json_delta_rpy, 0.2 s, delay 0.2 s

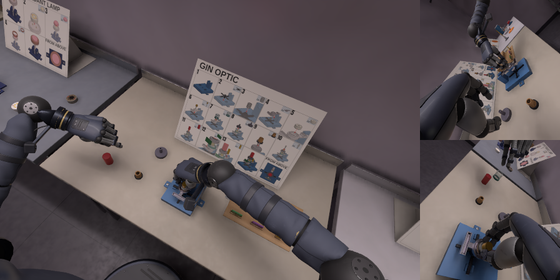R 452 64 974, 1 -1 -100, 9 100 -1, 10, tips 15 35 125, 24 60 125, 6 60 126, -10 41 58, -21 40 52. L 408 325 1032, 38 -31 -87, -21 89 -41, 22, tips 15 -21 124, 15 -73 125, 7 -43 74, -10 -40 66, -22 -39 59. Camera 216 -89 1647, 53 22 -82, 53 -84 12

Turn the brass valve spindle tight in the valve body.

{"right": {"position": {"x": -0.5, "y": 1.0, "z": -0.1}, "rotation": {"roll": 0.0, "pitch": -0.3, "yaw": -16.6}, "grip": 0.00, "little": {"little_x": -0.4, "little_y": 0.9, "little_z": -0.8}}}
